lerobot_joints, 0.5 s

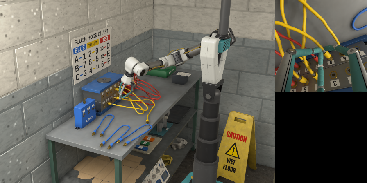R joints 59 8 -83 89 38 -91 37, 618 82 86, 35 -7 -93, 71 66 22, 2, tips 0 -4 197, 12 9 198, -4 1 197. Torso joints 498. Base. Camera -649 1847 1027, 50 -78 -38, -84 -54 1
{"j1.pos": 59.2, "j2.pos": 8.3, "j3.pos": -82.9, "j4.pos": 89.0, "j5.pos": 38.3, "j6.pos": -91.2, "j7.pos": 36.9, "grip.pos": 1, "thumb_x.pos": 0.0, "thumb_y.pos": -4.2, "thumb_z.pos": 196.8, "index_x.pos": 11.5, "index_y.pos": 8.7, "index_z.pos": 198.4, "middle_x.pos": -4.3, "middle_y.pos": 0.7, "middle_z.pos": 196.5, "t1.pos": 498.1, "forward.pos": 0.0, "left.pos": 0.0, "turn_left.pos": 0.0}

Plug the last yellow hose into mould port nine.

{"j1.pos": 57.7, "j2.pos": 6.5, "j3.pos": -84.5, "j4.pos": 82.9, "j5.pos": 35.7, "j6.pos": -87.0, "j7.pos": 38.2, "grip.pos": 27, "thumb_x.pos": 0.0, "thumb_y.pos": 24.9, "thumb_z.pos": 182.7, "index_x.pos": -29.4, "index_y.pos": -17.3, "index_z.pos": 174.5, "middle_x.pos": 31.7, "middle_y.pos": -18.2, "middle_z.pos": 174.6, "t1.pos": 497.9, "forward.pos": 0.1, "left.pos": -0.1, "turn_left.pos": 0.0}
